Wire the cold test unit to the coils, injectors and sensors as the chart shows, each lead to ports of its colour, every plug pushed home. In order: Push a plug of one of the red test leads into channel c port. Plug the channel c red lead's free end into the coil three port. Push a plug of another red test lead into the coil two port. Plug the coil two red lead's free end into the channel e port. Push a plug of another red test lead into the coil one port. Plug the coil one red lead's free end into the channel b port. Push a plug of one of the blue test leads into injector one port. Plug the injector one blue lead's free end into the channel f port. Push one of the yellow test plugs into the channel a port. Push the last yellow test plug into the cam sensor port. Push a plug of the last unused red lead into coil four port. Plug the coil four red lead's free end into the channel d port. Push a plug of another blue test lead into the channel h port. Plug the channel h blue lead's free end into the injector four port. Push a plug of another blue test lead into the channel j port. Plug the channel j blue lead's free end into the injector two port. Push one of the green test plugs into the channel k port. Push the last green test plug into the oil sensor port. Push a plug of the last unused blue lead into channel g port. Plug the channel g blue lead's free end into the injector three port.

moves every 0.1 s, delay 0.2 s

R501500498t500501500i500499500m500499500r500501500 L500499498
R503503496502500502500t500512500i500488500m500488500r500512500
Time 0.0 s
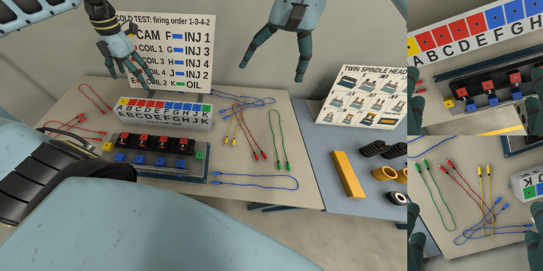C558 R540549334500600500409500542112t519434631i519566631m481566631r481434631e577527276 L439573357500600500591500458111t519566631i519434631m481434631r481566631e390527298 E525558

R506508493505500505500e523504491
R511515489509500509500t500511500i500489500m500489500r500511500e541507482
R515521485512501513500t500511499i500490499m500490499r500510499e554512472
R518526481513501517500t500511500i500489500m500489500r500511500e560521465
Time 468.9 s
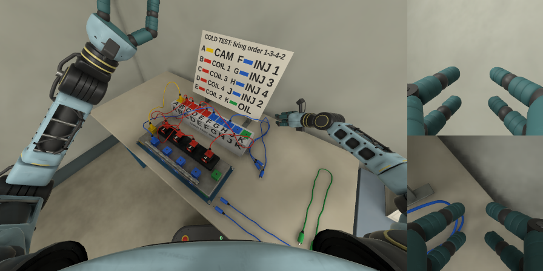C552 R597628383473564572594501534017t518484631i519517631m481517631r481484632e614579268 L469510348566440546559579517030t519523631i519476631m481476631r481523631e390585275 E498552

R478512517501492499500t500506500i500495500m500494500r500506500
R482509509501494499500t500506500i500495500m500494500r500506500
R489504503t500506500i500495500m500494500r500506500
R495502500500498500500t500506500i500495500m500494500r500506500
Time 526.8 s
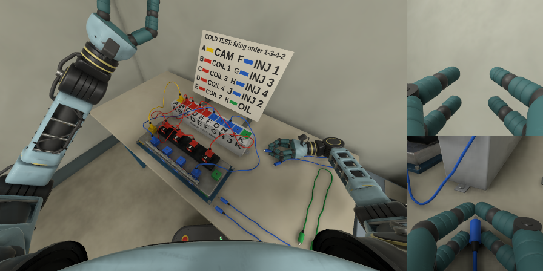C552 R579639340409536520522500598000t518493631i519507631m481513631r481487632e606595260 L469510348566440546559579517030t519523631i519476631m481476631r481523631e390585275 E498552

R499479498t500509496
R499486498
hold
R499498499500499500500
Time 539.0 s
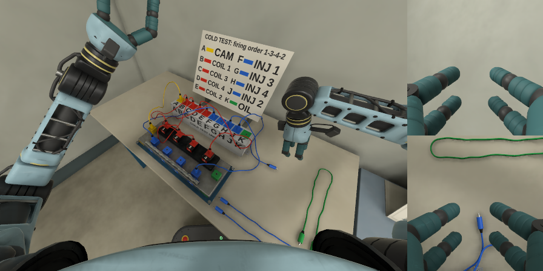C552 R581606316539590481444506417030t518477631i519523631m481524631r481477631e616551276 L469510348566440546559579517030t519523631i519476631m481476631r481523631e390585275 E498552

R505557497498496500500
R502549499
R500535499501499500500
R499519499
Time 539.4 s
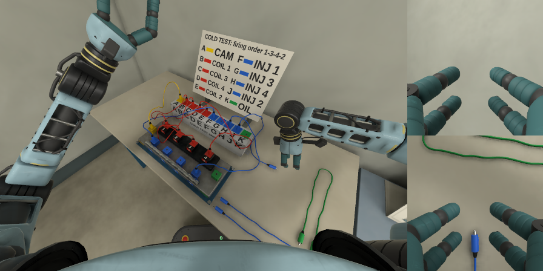C552 R584625315541588477451500413030t518477631i519523631m481524631r481477631e615556277 L469510348566440546559579517030t519523631i519476631m481476631r481523631e390585275 E498552

hold
R499502499
hold
hold
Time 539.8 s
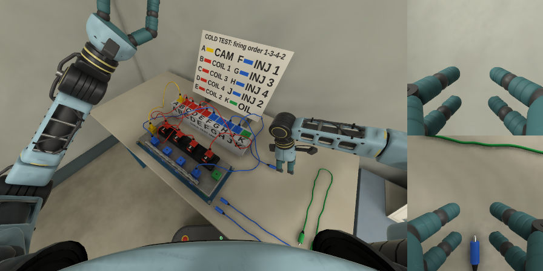C552 R584632315541588477452500413030t518477631i519523631m481524631r481477631e614557278 L469510348566440546559579517030t519523631i519476631m481476631r481523631e390585275 E498552

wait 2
R496501501t500504500i500495500m500496500r500505500
R492504503
R489505505500500499500t500504500i500495500m500496500r500505500
R488506506t500504500i500495500m500496500r500505500
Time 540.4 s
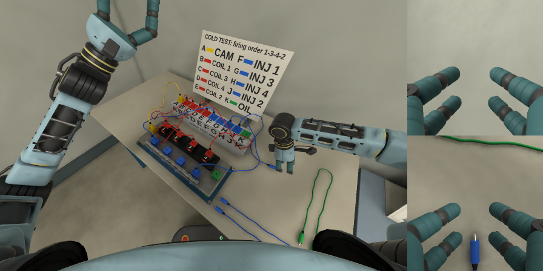C552 R583633316541588478451500413024t518479631i519520631m481521631r481480631e614557279 L469510348566440546559579517030t519523631i519476631m481476631r481523631e390585275 E498552

R489506506499499499500t500504500i500495500m500496500r500505500
R489506505t500504500i500495500m500496500r500505500
R493507503t500504500i500495500m500496500r500505500
R496508501t500504500i500495500m500496500r500505500
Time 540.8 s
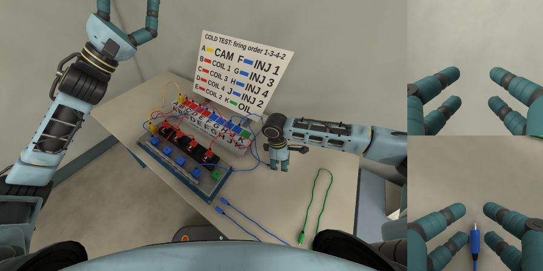C552 R580635318542588477452500412014t518484631i519515631m481517631r481485631e610559284 L469510348566440546559579517030t519523631i519476631m481476631r481523631e390585275 E498552

R499508499t500504500i500495500m500496500r500505500
R500507499t500504500i500495500m500496500r500505500
R499505499t500504500i500495500m500496500r500505500
Rt500504500i500495500m500496500r500505500
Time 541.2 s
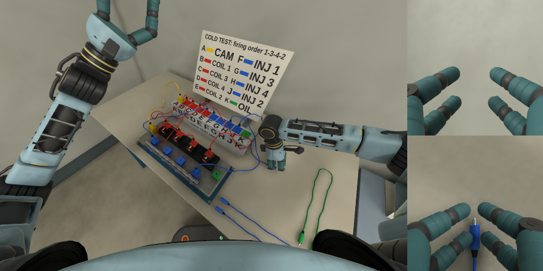C552 R579637318542588477452500412004t518489631i519509631m481512631r481491631e609560285 L469510348566440546559579517030t519523631i519476631m481476631r481523631e390585275 E498552

Rt500504500m500501500r500499500
Rt500504500
Rt500503498i500494497m500494498r500507497
R500500499t500504497i500491495m500491496r500510496
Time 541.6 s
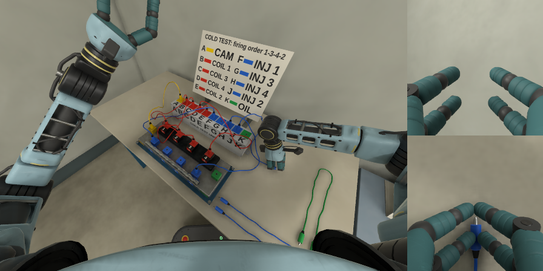C552 R579638319542588477452500412000t518493631i519506632m481511631r481492631e609560285 L469510348566440546559579517030t519523631i519476631m481476631r481523631e390585275 E498552

R500500499500501500500t500504498i500490496m500490497r500511497
R499500496500506500500r500509497
R497500493500513500500
R496501490500519500500i500492496
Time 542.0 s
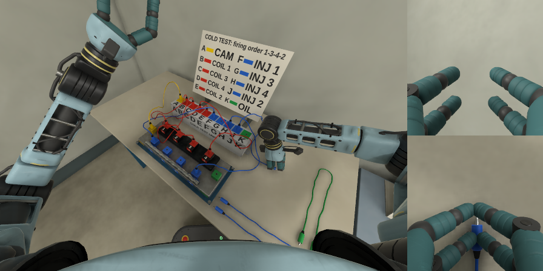C552 R578638318541588476449500414000t518492631i519504631m481508630r481495631e609560285 L469510348566440546559578517030t519523631i519476631m481476631r481523631e390585275 E498552

R495501488500522500500r500508496
R495501487500523500500t500506497i500491495m500492496r500510495
R495501487500523500500t500507497i500489495m500491496r500511495
R495501487500523500500t500508496i500488494m500490495r500512494
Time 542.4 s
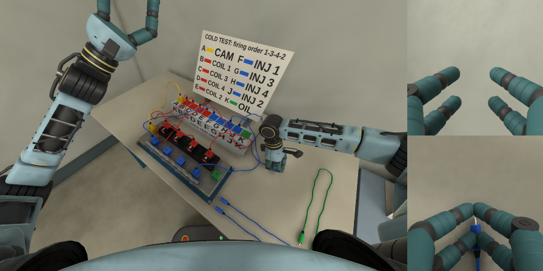C552 R577638315535588468432501427000t518492631i519504631m481507630r481495631e610561284 L469510348566440546559578517030t519523631i519476631m481476631r481523631e390585275 E498552

R495501487499523500500i500487493m500489494r500513493
R495501487499523500500t500509496i500486492m500487494r500515493
R495501488499523500500t500509496i500484492m500486494r500516492
R495501488500524500500t500510495i500483491m500485493r500517491e505497494
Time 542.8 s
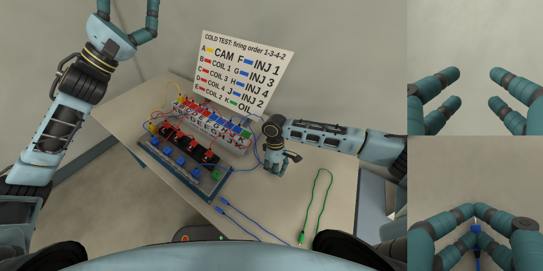C552 R575638311526588460415501447000t518493630i519504631m481507630r481495631e611562282 L469510348566440546559579517030t519523631i519476631m481476631r481523631e390585275 E498552

R495501487500524500500t500511495i500482490m500484492r500518490e506498492
R495501486500524501500t500512494i500481489m500483491r500519489e507499490
R495501486499523501500t500513494i500480488m500481490r500520489e508500488
R495501486499523501500t500513493i500479487m500480489r500521488
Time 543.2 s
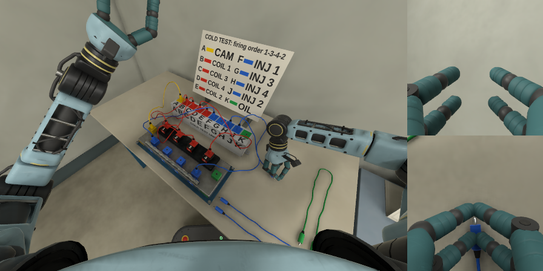C552 R573638308514588455404501472000t518493630i519504631m481507630r481495630e613561279 L469510348566440546559578517030t519523631i519476631m481476631r481523631e390585275 E498552

R495501487499523500500t500514493i500478486m500479488r500523487
R495501487500523500500t500515492i500477485m500478487r500524486
R495501486500523500500i500476485m500477487r500525485
R495501486500524500500t500516492i500475484m500476486r500526484
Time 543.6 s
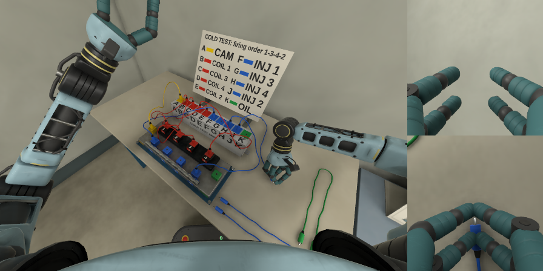C552 R571638304501588453400500498000t518494630i519504631m481507630r481495630e616561275 L469510348566440546559579517030t519523631i519476631m481476631r481523631e390585275 E498552

R495501486499524500500t500517491i500474483m500475485r500526483
R495501486499523501500i500473482m500474484r500527482
R495501486499523501500t501518490i500472481m500473483r500528481
R495501486500523501500t501519489i500471480m500472482r500529480
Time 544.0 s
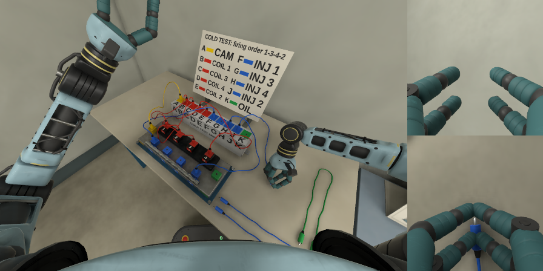C552 R568638299487589455404500528000t518494630i519504631m481507630r481495630e619560269 L469510348566440546559579517030t519523631i519476631m481476631r481523631e390585275 E498552

R495501486500523500500i500470479m500471481r500530479
R495501486499523500500t500520488i500469478m500470480r500531478
R495501486499523501500t500521488i500468477m500469479r500532477
R496501489499518501500t500521487i500468475m500468477r500533475
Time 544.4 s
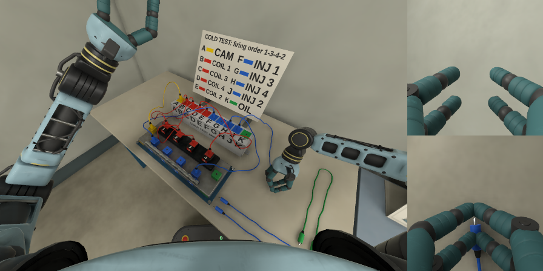C552 R567638296477589460413500549000t519494630i519504631m481507630r481495630e622559262 L469510348566440546559579517030t519523631i519476631m481476631r481523631e390585275 E498552

Rt500522486i500467474m500467476
R498501496i500466473m500466475r500534473
Rt500523485i500465472m500466474r500535472
Ri500464471m500465473r500536471
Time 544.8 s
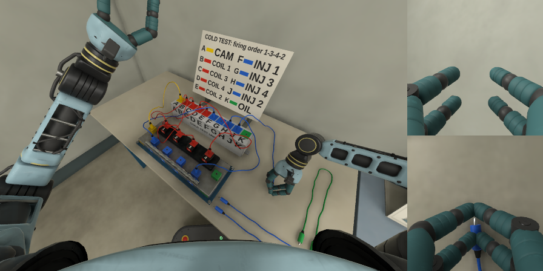C552 R566638294471588463421500562000t519494629i519504631m481507630r481495630e623558258 L469510348566440546559579517030t519523631i519476631m481476631r481523631e390585275 E498552

Rt500524484i500464469m500464472r500537470
Rt500523486i500465472m500466474r500535472
R500500498t500512493i500479485m500478486r500522485
Rt500497499i500501497m500498497r500500497
R500501498t500489502i500513501m500509501r500488501
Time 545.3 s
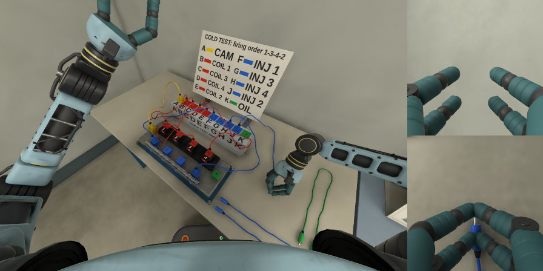C552 R565638294471588463422500562000t519494629i519504631m481507630r481496630e623558258 L469510348566440546559579517030t519523631i519476631m481476631r481523631e390585275 E498552

R500504499i500513501m500510501r500487501
R500506499m500509502
R500506500498500501500
R502503502492500506500
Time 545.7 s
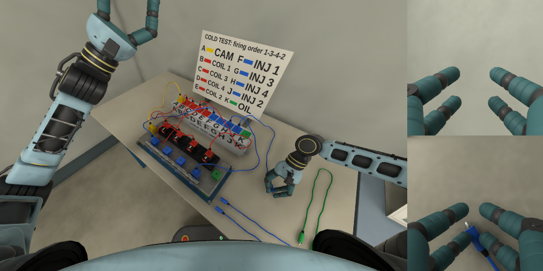C552 R565639294471588463422500562016t519484631i519516631m481516631r481484631e623558258 L469510348566440546559579517030t519523631i519476631m481476631r481523631e390585275 E498552

R503500503486500511500
R504499505483500514500
R504499505482500515500
R504500505482500515500
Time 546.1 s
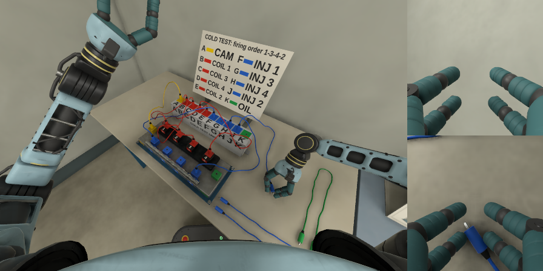C552 R566639294462579452422500562017t519483631i519517631m481517631r481482631e621560262 L469510348566440546559579517030t519523631i519476631m481476631r481523631e390585275 E498552

R504500505481500515500e487513526
R504500505481500515500e484515529
R504501506481500515500r500501500
R504503505481500514500
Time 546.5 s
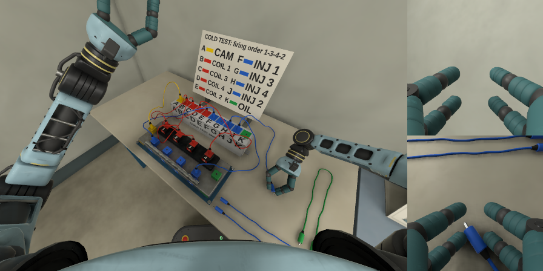C552 R568639296448556435422500562017t519483631i519517631m481517631r481482631e617565270 L469510348566440546559579517030t519523631i519476631m481476631r481523631e390585275 E498552

R503503504484500513500
R501502502490500508500
hold
hold
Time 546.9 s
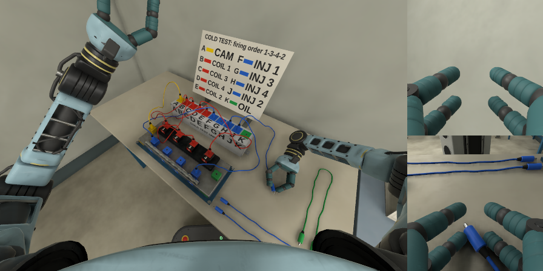C552 R569639298442537427422500562017t519483631i519517631m481517631r481483631e611571278 L469510348566440546559579517030t519523631i519476631m481476631r481523631e390585275 E498552

R499501499500500500500
hold
hold
Rt500504500i500497500m500497500r500503500
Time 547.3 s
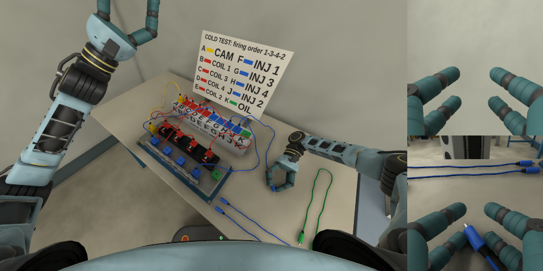C552 R569639298442535427422500562017t519483631i519517631m481517631r481482631e611572279 L469510348566440546559579517030t519523631i519476631m481476631r481523631e390585275 E498552

Rt500506500i500495500m500495500r500505500
hold
Rt500506500i500495500m500499500r500501500
Rt500506500i500495501
Rt500506499i500495500
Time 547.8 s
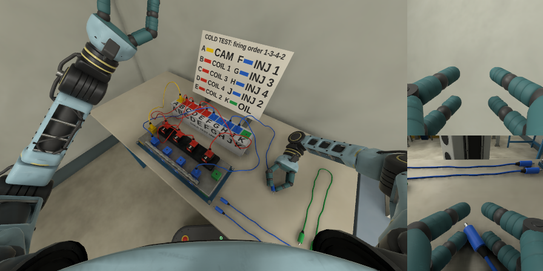C552 R569639298442535427422500562008t519489631i519513631m481515631r481483632e611572279 L469510348566440546559579517030t519523631i519476631m481476631r481523631e390585275 E498552

Rt500504500i500495500m500501500
Rt500501499i500498499m500498499r500502499
Rt500504498i500494497m500493497r500508497
Rt500508496i500488494m500486495r500514495
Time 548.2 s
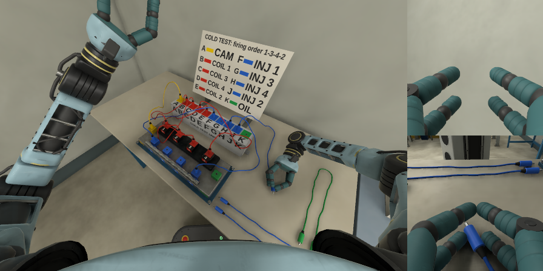C552 R569639298442535427422500562000t519494631i519509632m481515631r481483631e611572279 L469510348566440546559579517030t519523631i519476631m481476631r481523631e390585275 E498552

R500500499t500511494i500483491m500482492r500519492
R500497499
R500493499
R500485499
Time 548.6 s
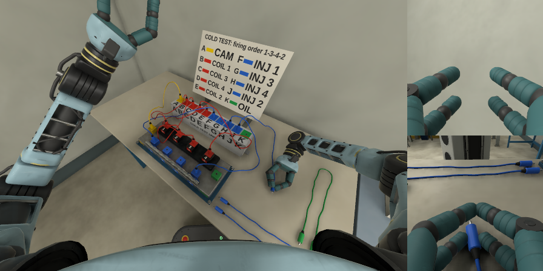C552 R569639298442535427422500562000t519496630i519507630m481510630r481485630e611572279 L469510348566440546559579517030t519523631i519476631m481476631r481523631e390585275 E498552

R500478498
R499480498
hold
hold
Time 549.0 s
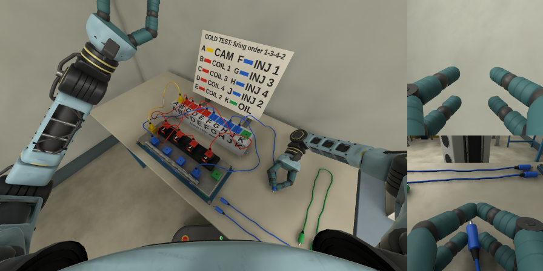C552 R569634298442536427422500562000t519496630i519507630m481510630r481485630e613569276 L469510348566440546559579517030t519523631i519476631m481476631r481523631e390585275 E498552

hold
hold
hold
R500501499
R500509499
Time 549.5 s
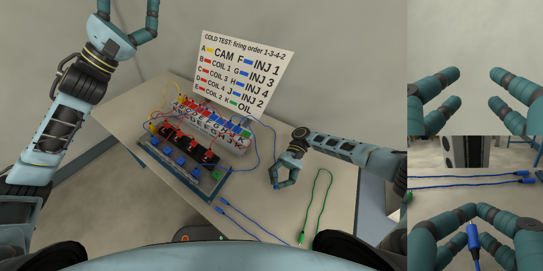C552 R569632298442536427422500562000t519496630i519507630m481510630r481485630e613569276 L469510348566440546559579517030t519523631i519476631m481476631r481523631e390585275 E498552

R500518499
R500519499500499499500
R500515499
R500509498
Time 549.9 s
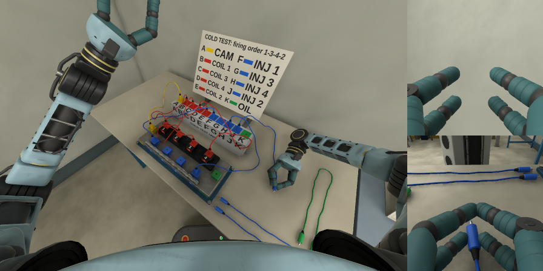C552 R569637298442536427421500562000t519496630i519507630m481510630r481485630e612571278 L469510348566440546559579517030t519523631i519476631m481476631r481523631e390585275 E498552

hold
hold
hold
Rr500517493
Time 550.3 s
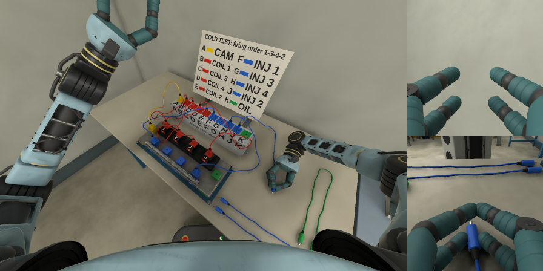C552 R569639297443536426421500562000t519496630i519507630m481510630r481485630e611572278 L469510348566440546559579517030t519523631i519476631m481476631r481523631e390585275 E498552

hold
Rt500507497i500487493m500488495r500515494
Rt500496499i500498497m500498498r500506497
Rt500485501i500511500m500509501r500495500
Rt500482501i500516501m500512501r500492501
Rm500512501r500490501
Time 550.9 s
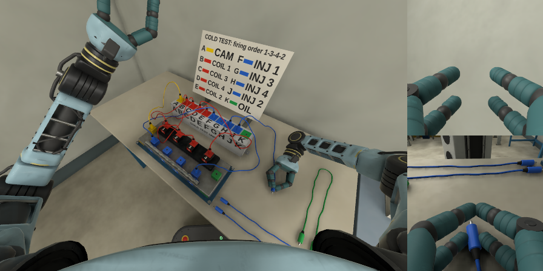C552 R569639297443536426421500562001t519491630i519508629m481513630r481485630e611572278 L469510348566440546559579517030t519523631i519476631m481476631r481523631e390585275 E498552

Rm500511501r500491501
Rm500508501r500493501
Rm500506501
R499496499
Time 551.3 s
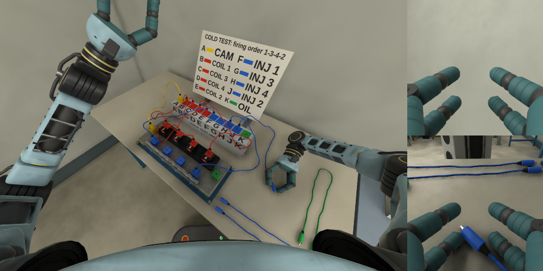C552 R569639297443536426421500562029t519477631i519523631m481525631r481475631e611572278 L469510348566440546559579517030t519523631i519476631m481476631r481523631e390585275 E498552

R499490499
R498482498m500499500r500501500
R497475496m500496500r500503500
R496477495
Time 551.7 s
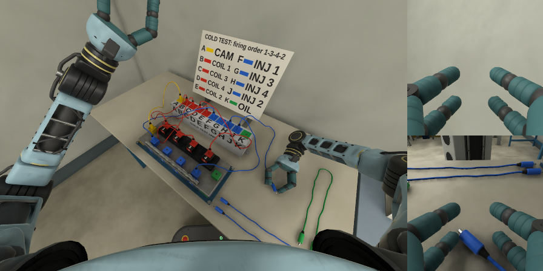C552 R569635297443536426421500562029t519477631i519523631m481527631r481474632e612571277 L469510348566440546559579517030t519523631i519476631m481476631r481523631e390585275 E498552

R497485496
hold
Rm500499500
R500499499
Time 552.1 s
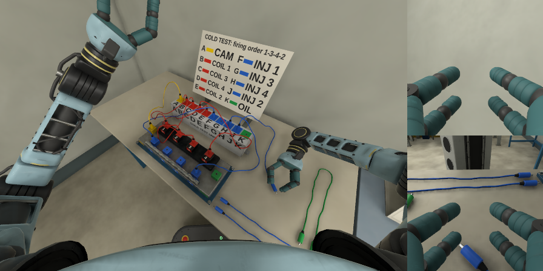C552 R568631296443536427421500562029t519477631i519523631m481524631r481476631e614568275 L469510348566440546559579517030t519523631i519476631m481476631r481523631e390585275 E498552

hold
L498499498
L488496497501497499500
L476493497502494498500
L461489495503491496500
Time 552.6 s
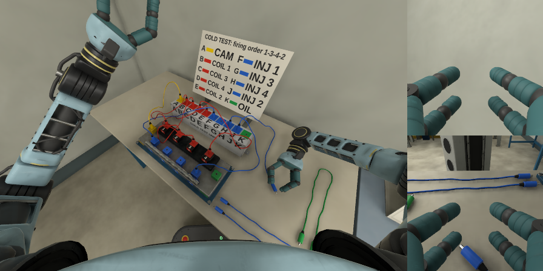C552 R568631296443536426421500562029t519477631i519523631m481523631r481477631e614568275 L467510348565440546560578519030t519523631i519476631m481476631r481523631e390585274 E498552

L450485494504488495500
L442483494504486494500
L437481494504484494500
L435481494504483493500
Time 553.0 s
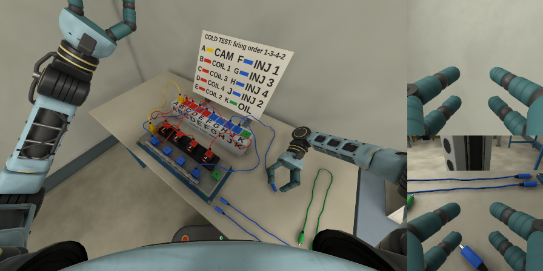C552 R568631296443536426421500562029t519477631i519523631m481523631r481477631e614568275 L450505347555435552560574530030t519523631i519476631m481476631r481523631e387587268 E498552

L435481494504483493500
L435481494504483493500
L435480494503483494500
L434480494503483494500
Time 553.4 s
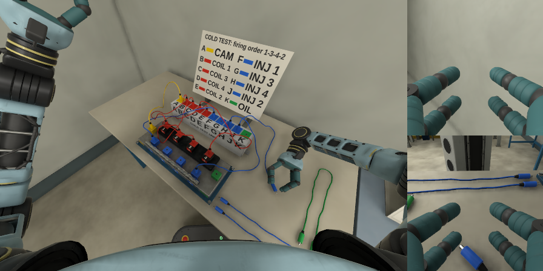C552 R568631296443536426421500562029t519477631i519523631m481523631r481477631e614568275 L431499346542430558558570542030t519523631i519476631m481476631r481523631e385588261 E498552

L434480494502482494500
L436481494502483494500
L439482495501483494500
L448484495501486495500
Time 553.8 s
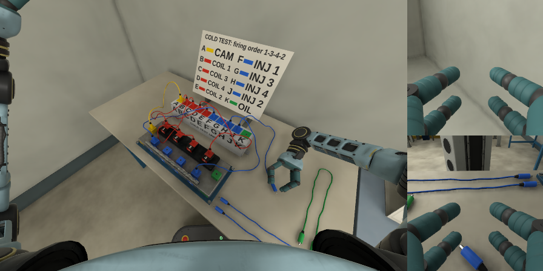C552 R568631296443536426421500562029t519477631i519523631m481523631r481477631e615568275 L409493345526427563553565555030t519523631i519476631m481476631r481523631e382587257 E498552

L458487496501488496500
L473492497
L486496498500496498500
hold
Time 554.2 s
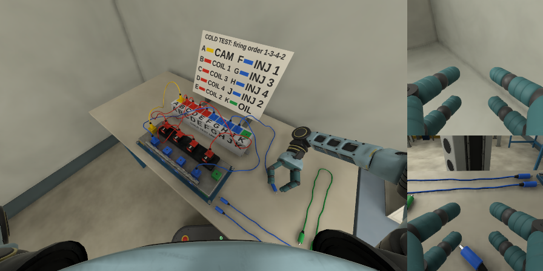C552 R568631296443536426421500562029t519477631i519523631m481523631r481477631e615568275 L393488344514425565547562562030t519523631i519476631m481476631r481523631e381585256 E498552

L499499498
hold
hold
R501493502500498501500e498496506
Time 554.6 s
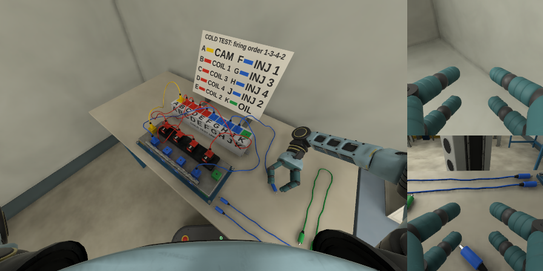C552 R568631296443536426421500562029t519477631i519523631m481523631r481477631e614568275 L392488344512425565547562563030t519523631i519476631m481476631r481523631e380585256 E498552

R502487507500494502500
R504482513501489503500
R505480518502484504500
R506481520502479504500
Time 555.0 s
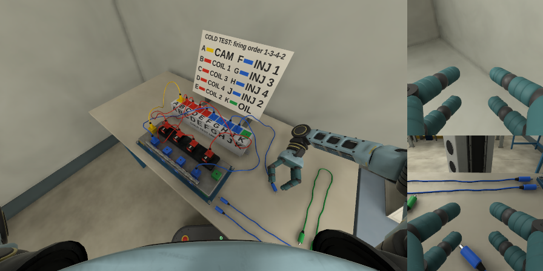C552 R569627299446535423418499557029t519477631i519523631m481523631r481477631e613567278 L392488344512425565547562563030t519523631i519476631m481476631r481523631e380585256 E498552

R505484519502477504500e474487535
R504490513502475503500e471480538
R503496506503476501500e473477534
R500506493502480498500e482487521
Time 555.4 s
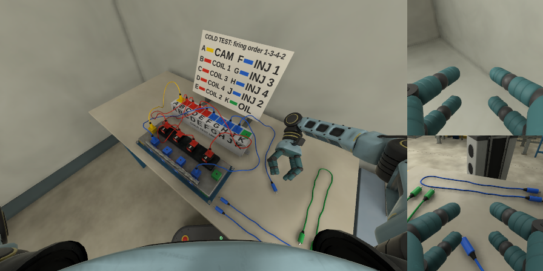C552 R571622305465535413407493535029t519477631i519523631m481523631r481477631e606564288 L392488344512425565547562563030t519523631i519476631m481476631r481523631e380585256 E498552

R496515482500486496500e490496510
R495522476499492494500
R495523477499497494500
R496516484
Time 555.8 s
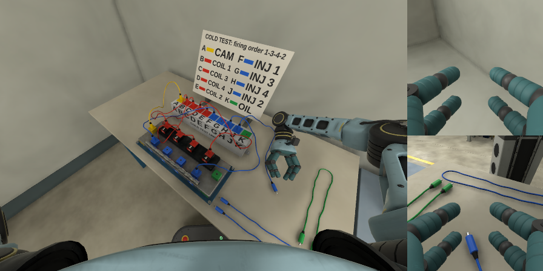C552 R571626301483536408401496517029t519477631i519523631m481523631r481477631e602561293 L392488344512425565547562563030t519523631i519476631m481476631r481523631e381585256 E498552

hold
hold
hold
hold
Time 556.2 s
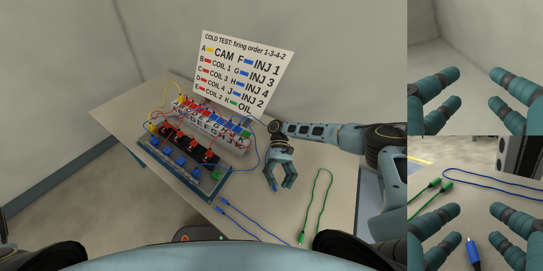C552 R570630297485536408401500516029t519477631i519523631m481523631r481477631e602562292 L392488344512425565547562563030t519523631i519476631m481476631r481523631e381585256 E498552

R501509502t500503499i500496499m500494498r500506498
R502518504t500513496i500481494m500480493r500521493
R502523505499499500500t500504499i500493498m500492498r500508498
R501522503t500514495i500479491m500479491r500521491
R501517501t500496502i500507503m500508503r500492503
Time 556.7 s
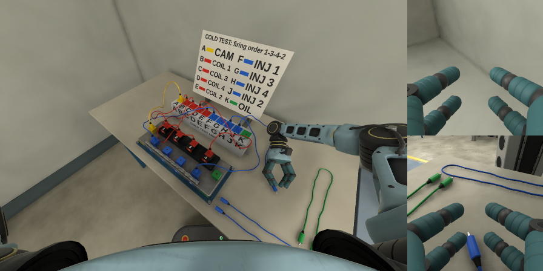C552 R570634298485536408401500516010t519485629i519512628m481511628r481489628e599566294 L392488344512425565547562563030t519523631i519476631m481476631r481523631e381585256 E498552

R501511499501500500500
R501508499m500513505r500487505
R501504499m500508503r500491503
Rt500499501m500503502r500495502
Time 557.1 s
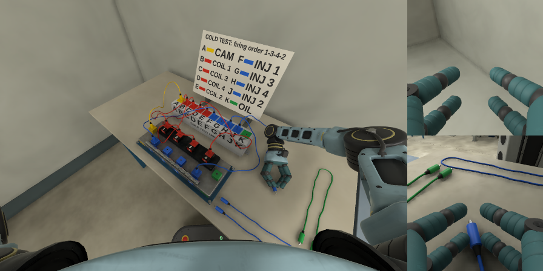C552 R570639299485535408401500516019t519482630i519517631m481518631r481483630e597569295 L392488344512425565547562563030t519523631i519476631m481476631r481523631e381585256 E498552

Rm500502501
Rr500495501
Rr500495501
Rt500505500i500496500m500495500r500504501 L502499499
Rr500504500
Rt500506500i500495500m500494500r500505500
